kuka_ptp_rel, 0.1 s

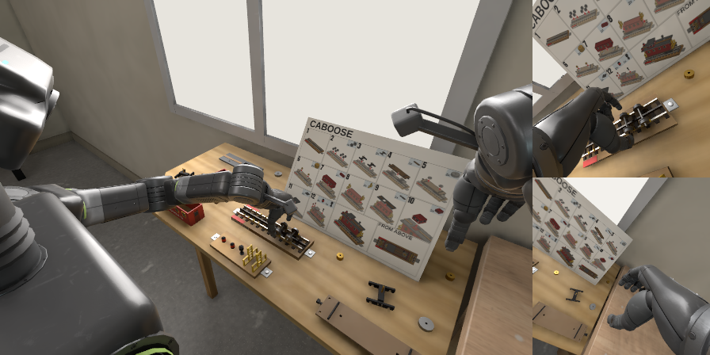R joints 111 70 -71 111 84 -93 40, 443 -331 298, 0 0 -100, 100 0 0, 62, tips 15 9 124, 21 85 126, 4 86 125, -12 86 122, -28 88 109. L joints 63 19 -64 108 27 -102 68, 491 26 49, 1 0 -100, -100 -3 -1, 37, tips 15 -12 124, 15 -84 125, 7 -44 70, -10 -41 61, -22 -40 55. Torso joints 262. Base. Camera 53 -312 586, 62 54 -56, 64 -77 -3

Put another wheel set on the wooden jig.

R: GRIP(61.6)
L: GRIP(37.0)
L: SET_index({index_x 0.0, index_y 1.4, index_z 0.0})
L: SET_little({little_x -0.2, little_y 0.2, little_z 1.0})
